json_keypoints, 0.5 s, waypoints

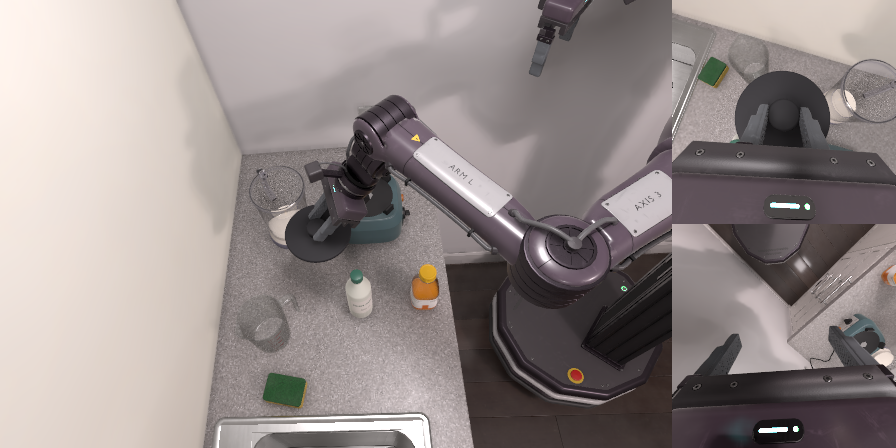R 370 65 409, 0 0 -100, 0 100 0, 110. L 547 559 265, 35 46 -81, 79 -61 0, 38. Camera 183 831 977, 40 -35 -85, -76 -64 -10
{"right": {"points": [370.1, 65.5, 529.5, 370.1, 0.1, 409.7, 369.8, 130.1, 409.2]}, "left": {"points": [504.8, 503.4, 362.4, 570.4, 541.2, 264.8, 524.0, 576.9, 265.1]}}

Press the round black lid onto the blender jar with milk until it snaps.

{"right": {"points": [370.2, 65.5, 529.5, 370.1, 0.1, 409.7, 370.0, 130.1, 409.3]}, "left": {"points": [633.5, 466.9, 351.3, 685.5, 515.3, 254.0, 669.6, 528.2, 254.1]}}
